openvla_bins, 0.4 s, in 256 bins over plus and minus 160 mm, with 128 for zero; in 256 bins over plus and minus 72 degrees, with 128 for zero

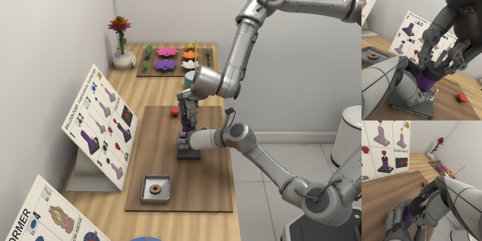R 28 -7 1319, 2 82 57, -35 -53 77, 49, tips 13 17 134, 26 82 136, 6 82 136, -11 47 60. L 29 49 1359, -31 -5 95, 93 -22 30, 39, tips 14 -22 134, 25 -76 135, 7 -79 135, -11 -77 131. Base. Camera 906, -2 -82 -58

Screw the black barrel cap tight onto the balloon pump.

128 127 128 129 133 132 126 126 110 130 128 135 129 128 134 129 128 128 128 128 128 128 128 128 128 59 128 128 129 128 128 128 128 128 128 128 128 128 128 128 128
